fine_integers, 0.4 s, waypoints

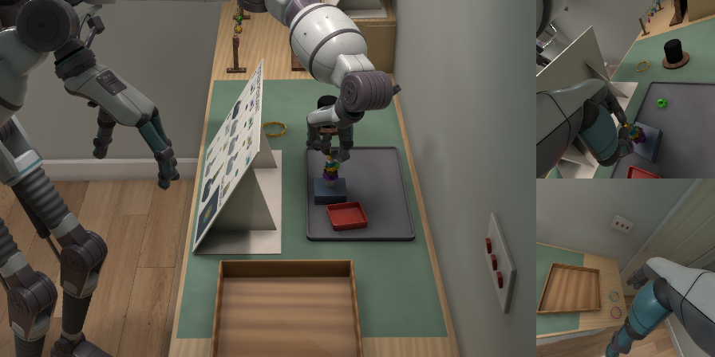R 729 -329 420, 0 0 -100, 100 0 0, 119, tips 21 -14 152, 30 130 154, 6 130 155. L 780 259 115, 0 1 -100, 98 -22 0, 1, tips 24 -42 132, 27 -73 135, 9 -55 86. Base. Camera 1518 -1173 1150, -44 70 -56, 85 52 -2
72892,-32914,41992,22210,22212,-18,11900,2131,-1357,15192,2993,12958,15361,575,13027,15451,77981,25908,11508,-24515,-19588,-127,99,2411,-4234,13237,2687,-7273,13487,892,-5473,8621,0,0,0

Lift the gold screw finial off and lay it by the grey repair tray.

72941,-32896,41961,22211,22215,-25,11900,2125,-1353,15192,2996,12954,15362,572,13023,15453,78415,25870,11400,-14459,-27898,-176,0,2424,-4444,13136,2692,-6942,13331,890,-5464,8474,-3,-4,-3
